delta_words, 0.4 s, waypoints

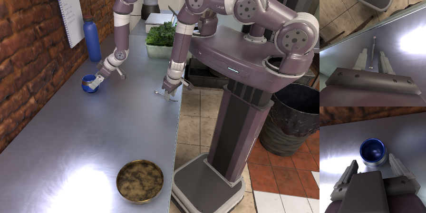R -325 602 946, -68 74 3, 4 0 100, 94. L 60 644 880, -10 96 26, -68 13 -72, 34. Camera 667, 1 63 78, 100 -1 0

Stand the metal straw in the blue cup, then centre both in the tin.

R left 32 down 29 away 1 tipaway 0 L right 0
